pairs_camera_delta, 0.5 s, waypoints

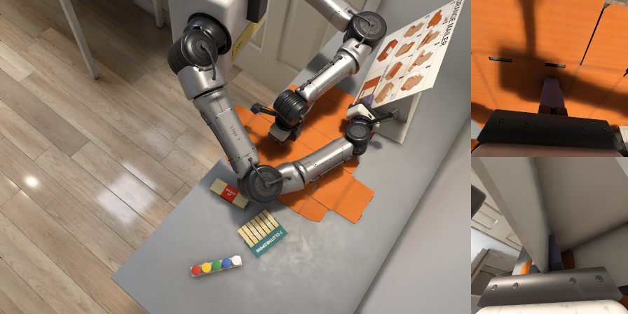R 422 -177 1214, 41 -73 55, 73 62 29, 3. L 144 -55 1192, -4 46 89, 65 -66 37, 0. Base. Camera 1893, 6 -47 -88

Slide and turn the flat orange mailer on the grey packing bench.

R: position x=+4 y=-4 z=+6 rotation rx=-1.5 ry=-0.1 rz=+0.5 grip=-3 | L: position x=-13 y=+6 z=+16 rotation rx=-0.6 ry=-1.1 rz=+0.3 | base forward=+0 left=+0 turn_left=+0.0
